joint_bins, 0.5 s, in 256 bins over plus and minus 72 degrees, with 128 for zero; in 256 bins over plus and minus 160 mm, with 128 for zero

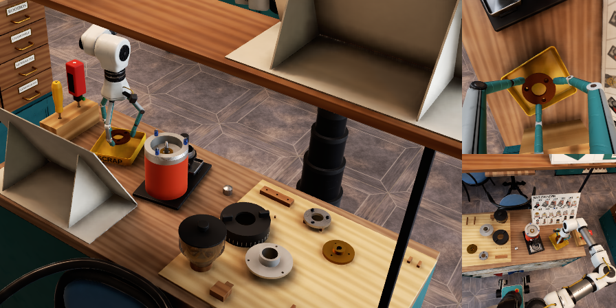R joints 79 78 -92 85 -92 76 -132, 474 -497 891, 0 0 -100, 76 -65 0, 69, tips 0 -41 197, 35 21 197, -36 20 197. Torso joints 406. Base. Camera 1653 625 1991, -70 -42 -58, -55 83 6

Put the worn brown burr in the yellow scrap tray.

126 126 123 125 129 121 124 80 128 128 128 128 127 128 128 129 128 128 128 128 128
